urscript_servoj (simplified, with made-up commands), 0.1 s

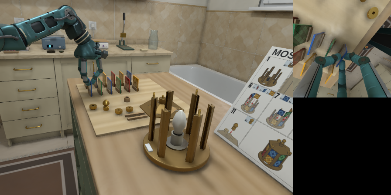R joints -15 -9 117 -23 -75 -145, 376 37 66, -1 0 -100, -94 35 1, 10, tips 0 -12 153, 12 7 153, -12 7 153. Torso joints 812. Base. Camera -7 -637 324, 68 63 -39, 70 -71 7
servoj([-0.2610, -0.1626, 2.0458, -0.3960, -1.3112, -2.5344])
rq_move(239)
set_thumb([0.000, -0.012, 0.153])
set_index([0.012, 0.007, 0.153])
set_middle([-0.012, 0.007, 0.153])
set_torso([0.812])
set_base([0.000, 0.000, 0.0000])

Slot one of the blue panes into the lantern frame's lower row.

rq_move(255)
set_thumb([0.000, -0.009, 0.153])
set_index([0.009, 0.005, 0.153])
set_middle([-0.007, 0.004, 0.152])
set_base([0.000, 0.000, -0.0002])
